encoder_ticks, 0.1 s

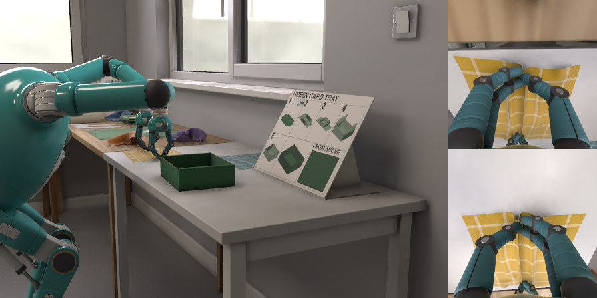R joints 118 57 -76 109 93 -87 -102, 484 -83 18, -1 1 -100, -100 -2 1, 0, tips 0 -9 146, 12 6 147, -12 4 148. L joints 137 64 -103 113 -79 70 75, 483 122 16, 1 0 -100, 100 1 1, 0, tips 0 7 144, 12 -8 144, -12 -3 146. Torso joints 272. Base. Camera 11 -1948 365, 36 92 -17, 93 -36 -1
3393,2697,1187,3294,3110,1055,883,0,0,-9,146,12,6,147,-12,4,148,3612,2772,879,3339,1153,2847,2902,0,0,7,144,12,-8,144,-12,-3,146,272,0,0,2048

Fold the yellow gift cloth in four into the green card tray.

3398,2699,1190,3292,3117,1047,882,0,0,8,138,12,-7,141,-12,-10,141,3618,2776,882,3342,1159,2855,2901,0,0,-6,137,12,-1,141,-12,8,141,272,0,0,2048
